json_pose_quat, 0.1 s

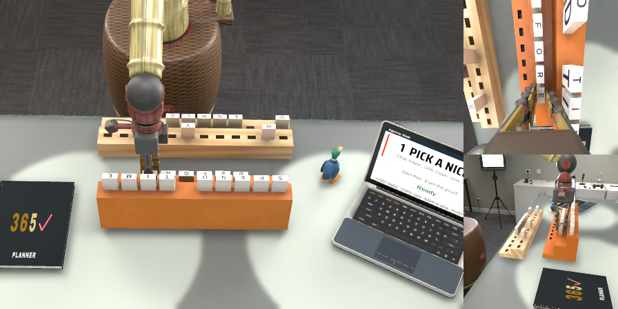R 660 -41 120, 0 0 -100, 100 -6 0, 21. Camera 1821 -1 1590, -63 9 -77, 8 100 4
{"arm": {"position": [0.660, -0.041, 0.120], "rotation": [0.000, 0.729, 0.685, -0.002], "gripper": 0.021}}

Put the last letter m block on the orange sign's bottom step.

{"arm": {"position": [0.660, -0.041, 0.124], "gripper": 0.028}}
